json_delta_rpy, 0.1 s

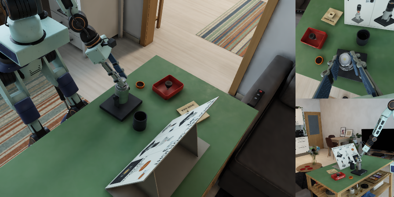R 482 105 929, 51 26 -82, 46 -89 0, 33. Base. Camera 1016 -513 1670, -37 58 -72, 79 61 9

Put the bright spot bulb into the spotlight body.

{"arm": {"position": {"x": 0.8, "y": 0.2, "z": -0.4}, "rotation": {"roll": -0.1, "pitch": 0.3, "yaw": 0.0}, "grip": 0.38}}
